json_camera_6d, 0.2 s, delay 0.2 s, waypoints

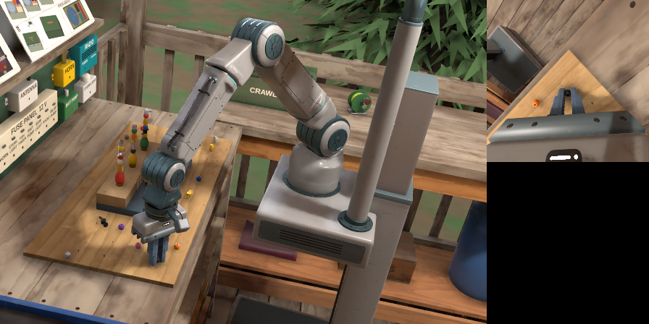R -192 213 1306, -13 87 48, -75 23 -62, 12. Base. Camera 865, 14 -87 -48
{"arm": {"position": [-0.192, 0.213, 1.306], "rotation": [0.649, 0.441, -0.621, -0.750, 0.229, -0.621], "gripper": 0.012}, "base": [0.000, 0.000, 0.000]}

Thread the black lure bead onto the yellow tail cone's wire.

{"arm": {"position": [-0.190, 0.204, 1.301], "rotation": [0.649, 0.440, -0.621, -0.750, 0.229, -0.621], "gripper": 0.000}, "base": [0.000, 0.000, 0.000]}
